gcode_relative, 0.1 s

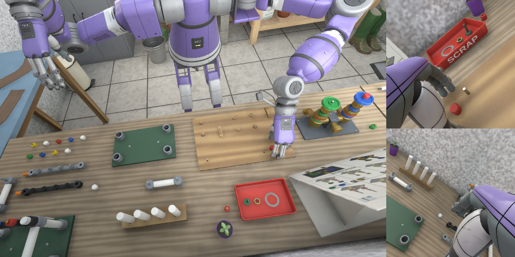R 295 -437 317, 0 0 -100, 100 0 0, 96, tips 15 -12 123, 21 106 124, 4 106 125, -13 107 122. L 522 200 21, 4 0 -100, -98 18 -4, 58, tips 15 -10 124, 24 -83 125, 6 -83 125, -10 -40 66. Base. Camera 792 -78 663, -53 -1 -85, 14 99 -9

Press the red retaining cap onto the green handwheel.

T2 G91 G1 X-0.2 Y-0.4 Z-0.3
